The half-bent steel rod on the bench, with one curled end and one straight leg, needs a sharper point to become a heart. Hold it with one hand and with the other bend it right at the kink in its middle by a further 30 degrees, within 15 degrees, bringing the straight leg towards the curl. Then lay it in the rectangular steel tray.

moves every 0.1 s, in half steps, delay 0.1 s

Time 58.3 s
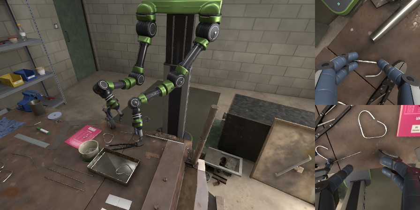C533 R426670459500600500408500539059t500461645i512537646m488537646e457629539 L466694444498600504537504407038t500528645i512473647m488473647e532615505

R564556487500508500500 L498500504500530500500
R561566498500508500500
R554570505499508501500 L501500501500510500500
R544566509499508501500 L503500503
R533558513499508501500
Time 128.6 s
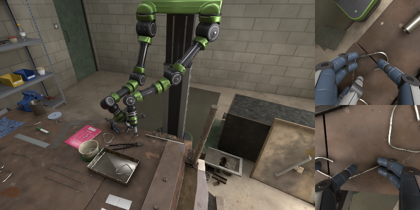C533 R435694455499600495401499511044t500469645i512530646m488530646e459629537 L457692455496597523532523408039t500529646i512473646m488472647e526610503

R507500502 L516506479501524501500
R508500500500504500500 L521502470499526501500
R510500502500504500500 L524500461497524500500
R510500499500504500500 L526500457497520500500t500501500
R508500500500504500500 L521500461497512500500
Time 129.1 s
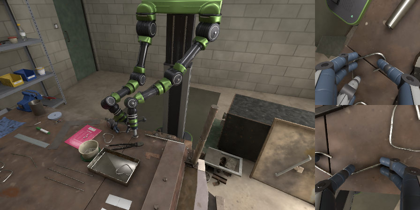C533 R436694455499600495401499513051t500465646i512534646m488533646e460629538 L460693449500597524516524404039t500528645i512473646m488472647e527609500

R508500500 L517500471497506500500
L509492486494496500500t500502500
L503486497490486498500
L505486506486476497500
L508492512485468495500
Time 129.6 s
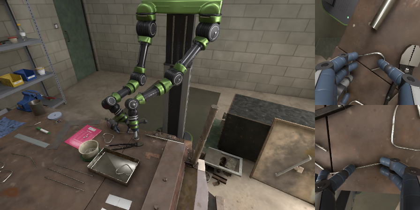C533 R436694455499600495401499514051t500465646i512534646m488533646e461629538 L461692445500598520519520404040t500529645i512473646m488472647e527609499

R504502502500502500500 L514498515483464494500t500499500
R507502502 L516502515483464494500
R507502502500504500500 L518502513485464492500
R507500502 L518502513485464492500
R507500502 L518502513485462492500
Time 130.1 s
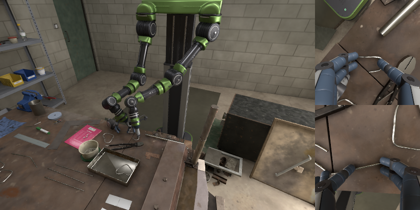C533 R437694455499600495401499515051t500465646i512534646m488533646e461629538 L463692447500599511540510409039t500529645i512473646m488472647e527610502

R507500502500502500500 L516502512485464492500
L512502510486474494500
L510500507492484497500
Lm500500499
hold
